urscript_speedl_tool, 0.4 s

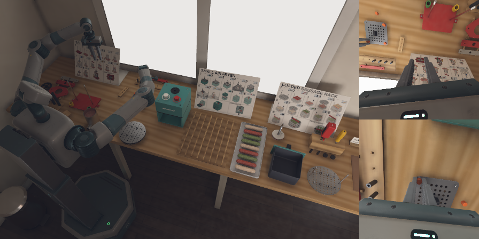R -296 1417 1372, 0 100 1, -33 1 -95, 15. L -631 1127 1485, 0 100 -1, -100 0 7, 31. Base. Camera 1446, -3 78 62, 100 4 0

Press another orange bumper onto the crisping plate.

speedl(in_tool([0.000, -0.001, -0.014, 0.00, 0.00, 0.00]), a=5) # right
rq_move(192) # right
speedl(in_tool([-0.001, -0.001, 0.001, 0.00, 0.00, 0.00]), a=5) # left
rq_move(194) # left
set_base([0.000, 0.000, 0.000])
